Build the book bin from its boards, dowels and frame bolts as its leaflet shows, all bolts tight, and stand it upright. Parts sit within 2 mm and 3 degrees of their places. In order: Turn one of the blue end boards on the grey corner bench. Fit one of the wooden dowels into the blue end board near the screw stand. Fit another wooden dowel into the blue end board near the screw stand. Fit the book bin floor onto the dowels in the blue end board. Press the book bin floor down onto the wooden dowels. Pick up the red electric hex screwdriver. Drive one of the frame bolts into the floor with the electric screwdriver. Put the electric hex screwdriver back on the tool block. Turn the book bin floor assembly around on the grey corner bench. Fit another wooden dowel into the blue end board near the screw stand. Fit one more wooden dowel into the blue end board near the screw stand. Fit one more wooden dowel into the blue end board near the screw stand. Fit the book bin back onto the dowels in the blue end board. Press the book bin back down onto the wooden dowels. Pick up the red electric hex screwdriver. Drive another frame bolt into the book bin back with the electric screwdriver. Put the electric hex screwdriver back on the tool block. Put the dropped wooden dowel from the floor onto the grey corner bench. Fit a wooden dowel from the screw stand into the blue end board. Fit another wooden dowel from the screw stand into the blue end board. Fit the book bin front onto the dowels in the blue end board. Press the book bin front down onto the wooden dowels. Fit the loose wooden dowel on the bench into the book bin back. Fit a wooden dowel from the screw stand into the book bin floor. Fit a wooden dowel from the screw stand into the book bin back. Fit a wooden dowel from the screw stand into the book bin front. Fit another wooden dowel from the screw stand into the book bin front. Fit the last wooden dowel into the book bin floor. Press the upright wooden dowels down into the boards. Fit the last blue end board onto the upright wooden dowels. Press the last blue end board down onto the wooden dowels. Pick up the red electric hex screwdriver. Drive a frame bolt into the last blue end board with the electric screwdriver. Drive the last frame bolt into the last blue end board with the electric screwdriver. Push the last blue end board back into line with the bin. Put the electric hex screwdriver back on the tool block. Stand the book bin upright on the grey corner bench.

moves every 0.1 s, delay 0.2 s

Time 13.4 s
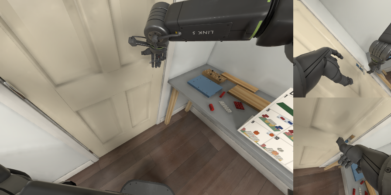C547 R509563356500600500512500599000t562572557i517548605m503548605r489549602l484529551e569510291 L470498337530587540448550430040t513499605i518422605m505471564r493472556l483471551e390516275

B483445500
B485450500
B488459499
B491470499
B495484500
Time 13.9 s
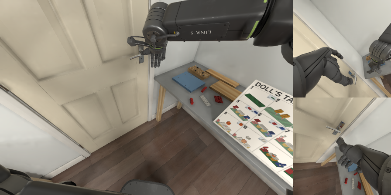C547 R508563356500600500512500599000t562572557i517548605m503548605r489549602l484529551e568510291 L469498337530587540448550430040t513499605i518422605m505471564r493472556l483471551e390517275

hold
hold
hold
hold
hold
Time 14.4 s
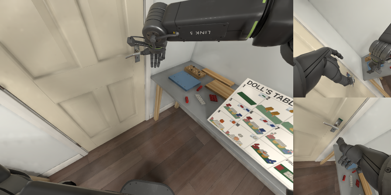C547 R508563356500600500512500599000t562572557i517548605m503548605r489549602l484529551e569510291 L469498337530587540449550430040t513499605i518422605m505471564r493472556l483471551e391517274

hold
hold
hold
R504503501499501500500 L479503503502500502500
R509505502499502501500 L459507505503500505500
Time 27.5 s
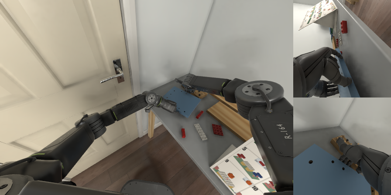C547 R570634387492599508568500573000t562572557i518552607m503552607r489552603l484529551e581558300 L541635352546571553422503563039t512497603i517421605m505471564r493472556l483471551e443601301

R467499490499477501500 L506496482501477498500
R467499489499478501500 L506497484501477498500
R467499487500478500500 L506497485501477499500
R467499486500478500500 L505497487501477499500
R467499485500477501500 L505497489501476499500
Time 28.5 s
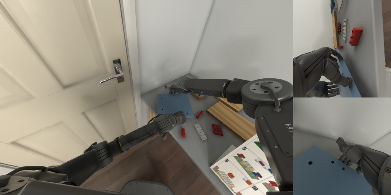C547 R542634380488599500504500600000t562572557i518551607m503552607r489552603l484529551e583556300 L545635335501570571400504498038t513498603i516422605m505471564r493472556l483471551e454620278

R483516487499488500500 L500515499501487500500e509500497
R491523491499494500500 L499522502e500499502
R497523494 L498521504
R500517496 L497516504
hold
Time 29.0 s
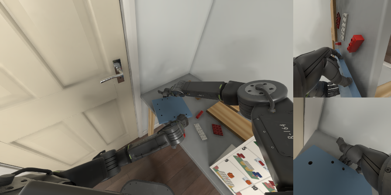C547 R533637376488599498481500598000t562572557i518551607m503552607r489552603l484529551e581558300 L546638332485570569403504475038t513497603i516422605m505471564r493472556l483471551e461623272

R500504495
hold
R500502496
hold
hold
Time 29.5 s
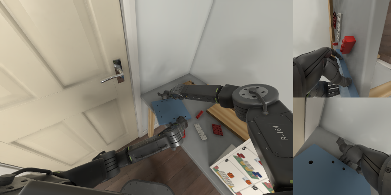C547 R533643376488599498480500598000t562572557i518551607m503551607r489552603l484529551e580561301 L546643332484570570403504474037t511497603i514424605m505471564r493472556l483471551e461623272

R499502498 L497502503
R499502500 L498501501
R498502503 L498501498
R498499505 L499499496t504503501i505498500
R498488506m500496499r501495498 L500492493t507504502i508496501
R497475506m500499500 L501482491t511504502i508494500
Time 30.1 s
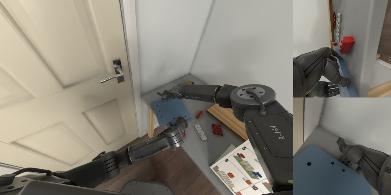C547 R533643377488599497480500598000t562572557i518546605m504547605r489547601l484529551e579562301 L546643331484570570404504474036t509496603i513426605m505471564r493472556l483471551e461623271

R496463502500503499500m500499499r500499499 L501468491t503501501i502499500e501494513
R494459496500506498500 L501458492t498499500i498501500e502490521
R492462486500510495500 L500459495t495498499i497502500e503489521
R490467477500514493500 L500465497e504489519
R488471471501517492500 L500470498e504490517
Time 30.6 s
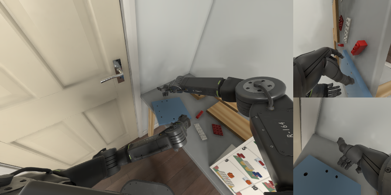C547 R532631378489599497485501599000t562572557i517542604m504543603r490543599l484529551e579556301 L547632328484570570404504474041t515500605i519422605m505471564r493472556l483471551e461622274

R488474471501517492500 L500473499e503489518
R492482479501512494500 L499482499e501492513
Le500495507
hold
R499499498
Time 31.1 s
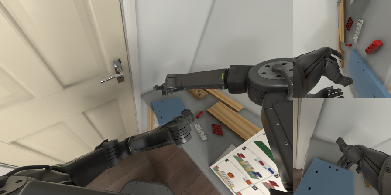C547 R528620368499600501506500600000t562572557i517542604m504543603r490543599l484529551e579542301 L547621328484570570404504474039t513499604i518423605m505471564r493472556l483471551e463618282

L500499499
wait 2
Li500499500
Lt500503500i499496500m500499500
Lt500507500i497492500m500496500r500499500
Lt500510500i495491499m500496501r499496500l500498499
Lt500509499i496493498m500494499l500498500
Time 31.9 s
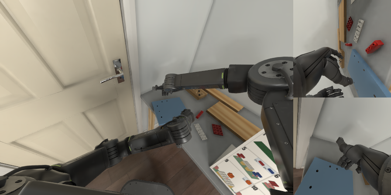C547 R528620368500600500507500600000t562572557i517542604m504543603r490543599l484529551e578542301 L547621328484570570404504474041t513499604i518421605m505471564r493472556l483471551e463617282

Lm500495499l500498501
Lm500497499l500499500
Lr500499500l500499500
Lr500499500
Rt502498502i501502501l501500500 Lr500499500l500499500
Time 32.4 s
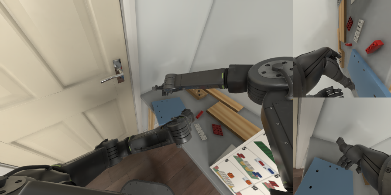C547 R528620368500600500507500600000t562572557i517542604m504543603r490543599l484529551e578542301 L547621328484570570404504474059t513510603i513414605m505464563r492468556l483468551e463617282

Rt509485512i501513503m500495494r500497498 Lr500499500
Rt506464529i498530504m501490480r502489486l500501500 Lr500499500
Rt488445540i497539500m501492467r502488470l498502500 Ll500499499
Rt456436536i497534497m501499467r502494462
Rt446448519i496519495m500502481r500502471l498503500 Lr500499499
Rt456469505
Rt480486498m500501497
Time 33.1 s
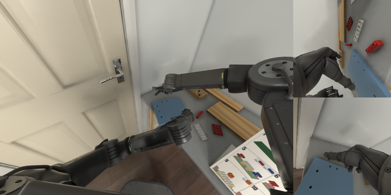C547 R528620368500600500507500600023t556520598i516579607m505534571r492530570l483531550e578542301 L547621328484570570404504474059t513510603i513414605m505464563r492467556l482467550e463617282

Rt493495499
Rt498498500 B501500498
B508501491
Rt499500500 B519502478
B530502464
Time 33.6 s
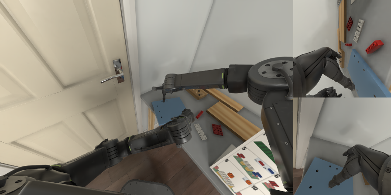C547 R528620368500600500507500600059t514489603i513585605m505536562r492534556l482533550e579542301 L547621328484570570404504474059t513510603i513414605m505464563r492466555l482467550e463617282

B539503453
B546503445
B550503440
B550503439
B549503441
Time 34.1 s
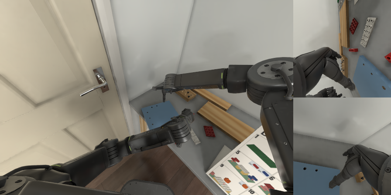C547 R528620368500600500507500600059t513489603i513585605m505536562r492534556l482533550e579542301 L547621329484570570404504474059t513511603i513414605m505464563r492466555l482467550e463617282

B545502446
B537502455
B527502466
B517501480
hold
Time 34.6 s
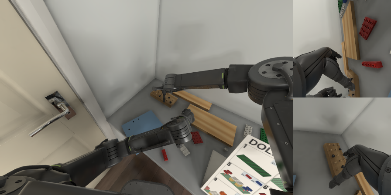C547 R528621367500600500507500600059t513489603i513585605m505536562r492534556l482533550e578541300 L547621327484570570404504474059t513511603i513414605m505464563r492466555l482467550e463617281

hold
hold
hold
hold
R500485500t500504501i500496500 L489500519496497499500t500497501i500504500
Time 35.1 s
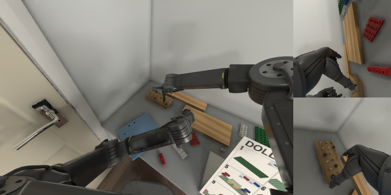C547 R528620368500600500507500600059t513489603i513585605m505536562r492534556l482533550e579541301 L547621328484570570404504474059t513511603i513414605m505464563r492466555l482467550e463617282

R499469499t500508501i500491494 L479498536492494499500t500492501i499509494
R499457499t500511497i500489491 L470498550489492498500t500489497i500511491
R499455499t500512491i500492489 L468498554489492498500t500488493i500508489e485483526
R499455499t500512487i500493489 L468498555488491497500t500489487i501508489e479474535
R499455499t500511489i501490494 L468498555489490497500t500490489i501510494e476465541
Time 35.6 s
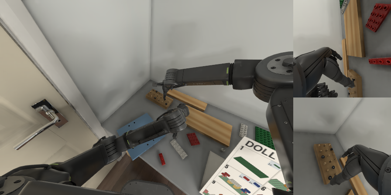C547 R528612368500600500507500600046t513497604i513574602m505536562r492534556l482533550e580537300 L541621338481575563405503468046t513503604i512425602m505464563r492466555l482467550e461615285

R499454499t500511493i501490496 L468497555489488496500t501489492i501510496e476460541
R500454499t501510497i501491499 L468497555489486496500t501490497i501509499e479457538
R500454499t501511499 L468497554489485495500t501490499i500505500e483456534
R500456499i501495500 L468497553490484495500t500491500i500505500e490461527
R500462499t500502500i500498499 L471497549490483494500t500497500i500502499m500500499e499470518
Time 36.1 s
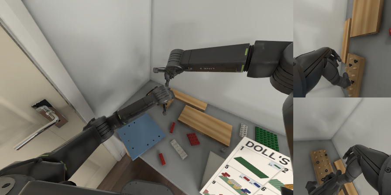C547 R528593368500600500507500600021t513515590i514561591m505536562r492534556l482533550e581527296 L528621361476586546412500453022t514486591i514439591m505464563r492466555l482467550e452601301

R500472500t500504498i502491496m500500498r500500498l500500498 L474498543491482494500t500495498i502509496m500500498r500500498l500500499
R500494501t500497500i500498500m501500500r500500499l500500499 L479498537492481493500t500503500i500502500m500499500r499500500l500501500
R501517502500501500500t501502500m500500501 L482499531493481493500t501499500r500500501
R501534501t501506499i501495500m500501500 L485499526494480493500t500496499i500503500m501500500r500499500
R500541500t500500501i500501501m500500501r500500501l500500501 L487499522495480493500t501486495i502512494m500500497r500500498l500500498
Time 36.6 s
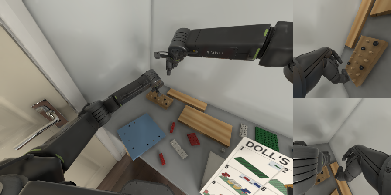C547 R528579368500600500507500600010t514522590i515554589m505536561r492534555l482533550e582522293 L516621380474593527425498434010t514478590i515446590m505464561r492466555l482467549e451589309

R500543499t500502499i500498499m500501500 L489499517495480492500t500499500i500501500m500501500r499500500l500499500
R500543499t500498501i499504501m500500501 L491500513496480492500i499495502m500500501r500500501
R500544499 L493499510497480491500l500500501
R500544499 L495499506497480491500
R500544498e492521509 L496499503498480490500
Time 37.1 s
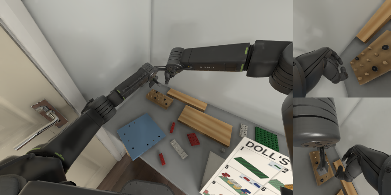C547 R528596369500600500508500600008t515524590i515553591m505537562r492534556l482533550e581529296 L509621391481598509450499413005t514473589i515449590m505464561r491466555l482467549e457584311

R499544498e492522508 L497500500498480491500
R499543498 L498501499498480490500
R500544499 L499504499498482491500
R500544499 L499518499499486493500
R500541499 L499531499499491496500
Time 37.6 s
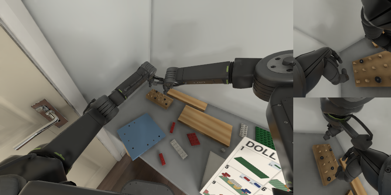C547 R528615369500600500508500600010t515524590i515555591m505537563r492534556l482533550e579538300 L508621393493600501479500402010t514476590i514445591m505463562r492466556l482467550e459584311

R500528498 L499528498
R500514498 L500515498
hold
hold
hold
